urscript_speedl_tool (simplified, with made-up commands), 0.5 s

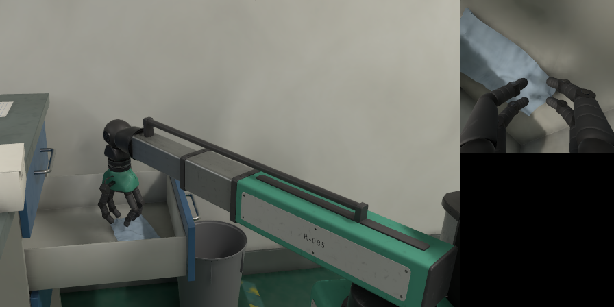R -271 727 1292, 0 100 0, -96 0 30, 30, tips 18 -23 147, 18 23 147, -18 23 146, -18 -23 147. Camera 1180, 1 38 93, 100 -4 0

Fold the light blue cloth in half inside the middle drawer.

speedl(in_tool([0.000, 0.000, 0.021, 0.00, 0.00, 0.00]), a=5)
rq_move(193)
set_thumb([0.000, 0.000, 0.000])
set_index([0.000, 0.000, 0.000])
set_middle([0.000, 0.000, 0.000])
set_ring([0.000, 0.000, 0.000])
